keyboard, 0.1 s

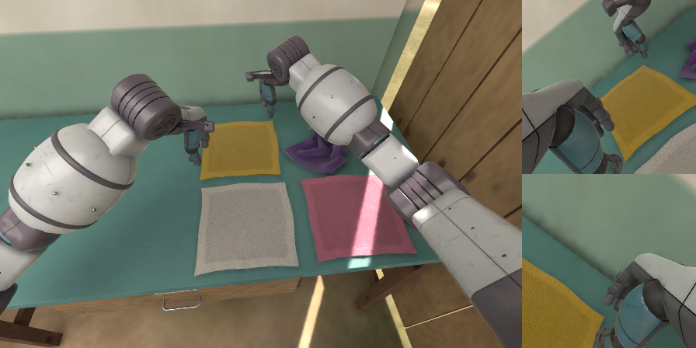R 26 543 722, 1 100 -2, -19 2 98, 40, tips 21 28 153, 30 88 154, 6 88 154. L -161 487 465, 0 100 0, -5 0 -100, 40, tips 21 -28 153, 30 -88 154, 6 -88 154. Base. Head -6 52. Camera 1452, 0 78 62, 100 0 0

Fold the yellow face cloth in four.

R> f1 L> a1 f1 w18 x1
